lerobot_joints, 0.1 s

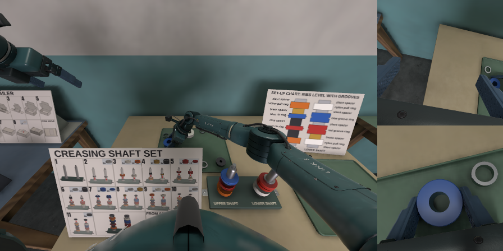R joints 70 0 -90 43 -74 52 -58, 561 104 844, 1 58 -81, 100 -1 1, 57. L joints 128 77 -104 105 -93 77 28, 502 409 1197, 61 0 -79, 0 -100 0, 110. Torso joints 426. Base. Head 0 41. Camera 113 0 1362, 75 0 -66, 0 -100 0
{"right_j1.pos": 69.6, "right_j2.pos": -0.1, "right_j3.pos": -89.7, "right_j4.pos": 43.1, "right_j5.pos": -73.9, "right_j6.pos": 52.3, "right_j7.pos": -58.4, "right_grip.pos": 52, "left_j1.pos": 128.5, "left_j2.pos": 77.5, "left_j3.pos": -104.0, "left_j4.pos": 104.9, "left_j5.pos": -93.4, "left_j6.pos": 77.0, "left_j7.pos": 27.5, "left_grip.pos": 100, "t1.pos": 426.3, "forward.pos": 0.0, "left.pos": 0.0, "turn_left.pos": 0.0, "pan.pos": 0.0, "tilt.pos": 41.3}

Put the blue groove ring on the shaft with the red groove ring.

{"right_j1.pos": 71.5, "right_j2.pos": 1.4, "right_j3.pos": -89.9, "right_j4.pos": 46.7, "right_j5.pos": -74.2, "right_j6.pos": 52.9, "right_j7.pos": -55.5, "right_grip.pos": 42, "left_j1.pos": 128.5, "left_j2.pos": 77.5, "left_j3.pos": -104.0, "left_j4.pos": 104.9, "left_j5.pos": -93.4, "left_j6.pos": 77.0, "left_j7.pos": 27.6, "left_grip.pos": 100, "t1.pos": 426.4, "forward.pos": 0.0, "left.pos": 0.0, "turn_left.pos": 0.0, "pan.pos": 0.0, "tilt.pos": 41.3}
